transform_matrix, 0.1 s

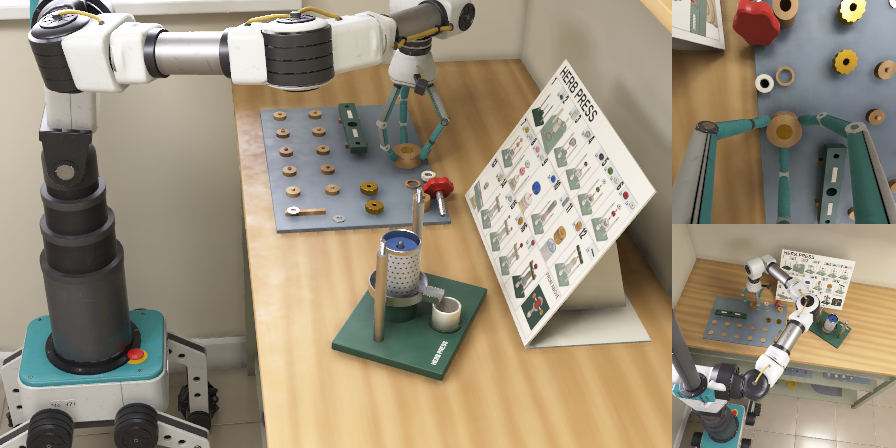R 628 -94 36, -1 0 -100, -87 50 1, 47, tips 0 -29 199, 26 15 199, -26 15 199. Base. Camera 272 -1814 1025, 11 83 -55, 99 -12 2
matrix: -0.501 -0.865 -0.006 0.628 -0.865 0.501 0.001 -0.094 0.002 0.005 -1.000 0.036; gripper: 0.047; thumb: 0.000 -0.029 0.199; index: 0.026 0.015 0.199; middle: -0.026 0.015 0.199
base: 0.000 0.000 0.000

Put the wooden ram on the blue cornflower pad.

matrix: -0.501 -0.865 -0.004 0.625 -0.865 0.501 0.002 -0.106 0.001 0.005 -1.000 0.074; gripper: 0.032; thumb: 0.000 -0.017 0.196; index: 0.010 0.006 0.195; middle: -0.009 0.005 0.195
